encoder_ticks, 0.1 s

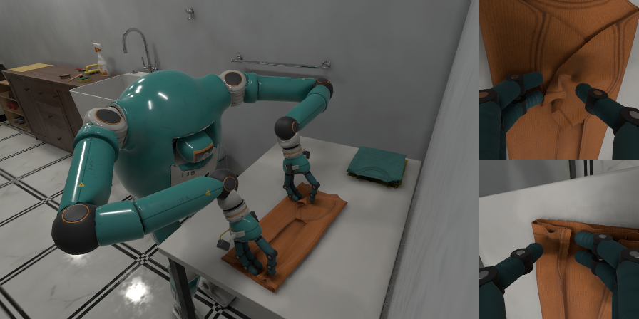R joints 88 56 -69 119 50 -81 -102, 526 -110 813, 47 4 -88, -88 -10 -47, 34, tips 0 -26 145, 12 25 146, -12 25 146. L joints 83 70 -66 133 -119 85 89, 441 187 818, 32 2 -95, 94 9 32, 35, tips 0 27 146, 12 -26 146, -12 -25 147. Torso joints 404. Base. Camera 862 -471 1408, -64 59 -50, 70 71 -6
3048,2687,1261,3401,2613,1123,888,34,0,-26,145,12,25,146,-12,25,146,2997,2848,1302,3567,693,3015,3062,35,0,27,146,12,-26,146,-12,-25,147,404,0,0,2048

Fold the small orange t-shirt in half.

3048,2687,1261,3402,2614,1123,888,32,0,-25,145,12,25,146,-12,24,146,2997,2848,1302,3567,694,3015,3063,32,0,25,145,12,-24,146,-12,-24,147,404,0,0,2048
